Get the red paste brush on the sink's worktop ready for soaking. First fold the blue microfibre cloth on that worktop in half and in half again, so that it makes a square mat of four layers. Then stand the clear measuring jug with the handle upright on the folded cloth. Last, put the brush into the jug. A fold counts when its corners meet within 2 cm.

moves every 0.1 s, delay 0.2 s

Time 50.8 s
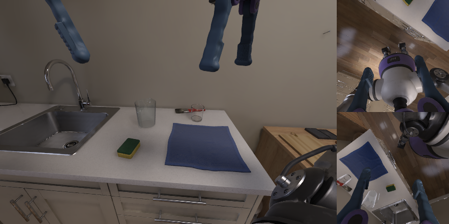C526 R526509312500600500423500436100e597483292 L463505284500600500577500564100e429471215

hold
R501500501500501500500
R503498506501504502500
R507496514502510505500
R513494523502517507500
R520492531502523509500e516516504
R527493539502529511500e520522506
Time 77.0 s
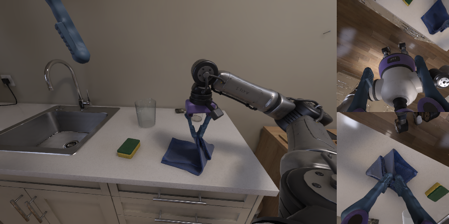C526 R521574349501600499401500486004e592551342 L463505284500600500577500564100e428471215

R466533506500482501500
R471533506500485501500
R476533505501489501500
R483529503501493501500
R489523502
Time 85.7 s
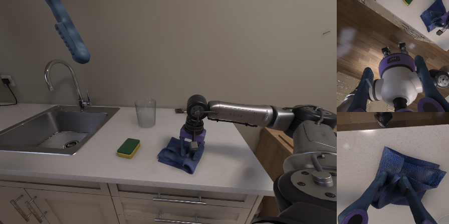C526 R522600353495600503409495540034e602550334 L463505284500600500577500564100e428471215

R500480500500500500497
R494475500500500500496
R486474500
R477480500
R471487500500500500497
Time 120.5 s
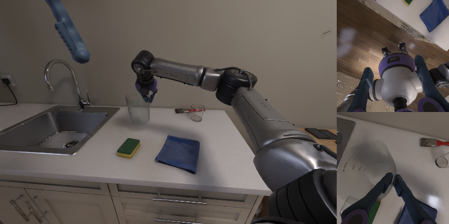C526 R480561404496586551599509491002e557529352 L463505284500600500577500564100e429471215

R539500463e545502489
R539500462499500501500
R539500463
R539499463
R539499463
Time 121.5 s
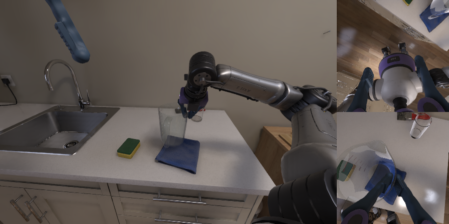C526 R522562365495586551599511492002e601540335 L463505284500600500577500564100e428471215

R503521496
R500517499500500501500
R500512500
R500506500
hold
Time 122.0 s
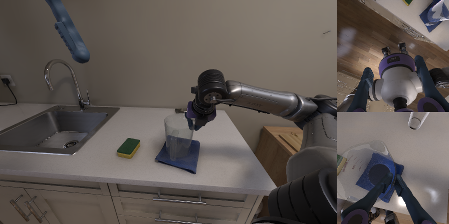C526 R525572362495586551599511491002e605543331 L463505284500600500577500564100e428471215

hold
R500502500499500499524
R500501500
hold
hold
hold
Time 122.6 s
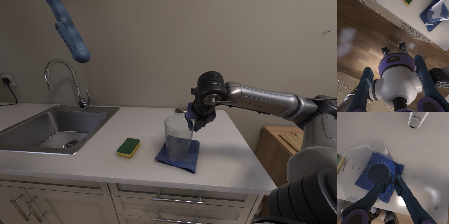C526 R525572362495586551599511491002e605543331 L463505284500600500577500564100e428471215

hold
hold
hold
R500499500500500500510
R500498500
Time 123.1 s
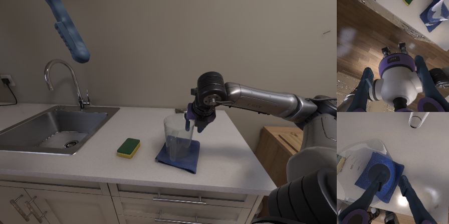C526 R525573362495586550599511491030e605543331 L463505284500600500577500564100e429471215

R500497500
R500492499
R500485498
R500479497
R502475499
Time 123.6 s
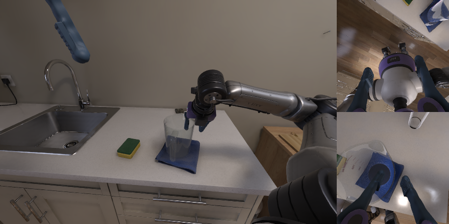C526 R525570362495586550599511491040e604542332 L463505284500600500577500564100e429471215

R506477508
R512482519
R520489532501499500500
R526496542503498500500
R529504548505497499500
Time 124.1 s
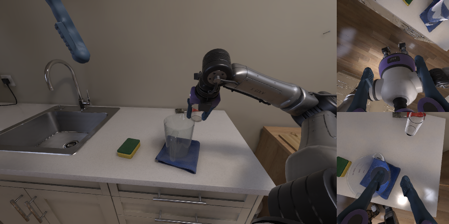C526 R529558367495586550599511492040e606542331 L463505284500600500577500564100e429471215

R530509551507495498492
R531511553510493498500
R531512553511493498488e513513484 Le500500501
R531512552511493498500
R529511552511492499494
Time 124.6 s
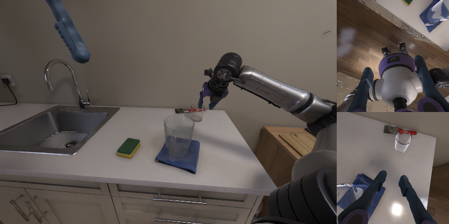C526 R545561395492580560600509502027e613548322 L463505284500600500577500564100e428471215

R527513552511492499500
R524513552511493499493
R520514551511493500500
R515515550511492500496
R510516549511492500500
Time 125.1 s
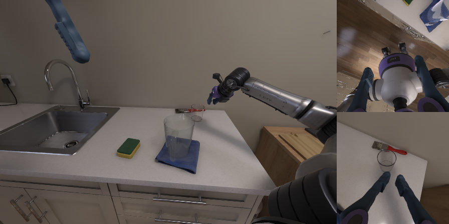C526 R560568423484568572598505517012e614549321 L463505284500600500577500564100e428471215

R505517548511493501494
R500518547511493501500
R496519545509494501500
R495519544506496500500
R494518543504498500500
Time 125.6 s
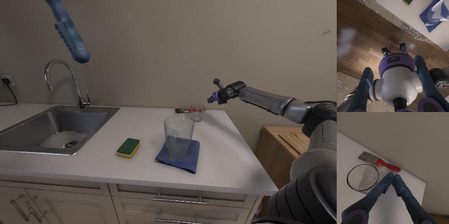C526 R564577450473553580595501531000e604546332 L463505284500600500577500564100e428471215

R494516537
R495514529501500500500
R496509516
R498504505
hold
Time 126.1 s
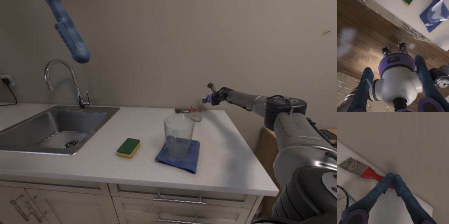C526 R562586469470549582594500535000e586549345 L463505284500600500577500564100e428471215

hold
hold
R499501501
R498506503
R497515506
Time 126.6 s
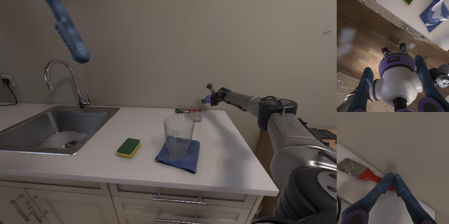C526 R561586470470549582594500534000e585549346 L463505284500600500577500564100e428471215

R497521509
R497523509
R498522506
R500518504
R501512502
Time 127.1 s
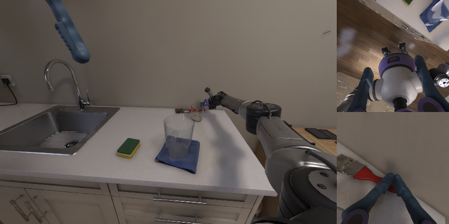C526 R560595474470549582594500534000e574557349 L463505284500600500577500564100e428471215

R500506501
R500502500
hold
hold
R509501496500504500500
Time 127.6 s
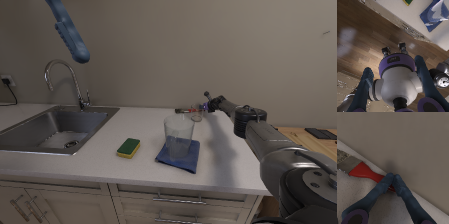C526 R560599475470548582594500534000e570559351 L463505284500600500577500564100e428471215

R517501491499507499500
R522501487497509499500
R522502485494510499500
R522502483492510499500
R522503481490511499500
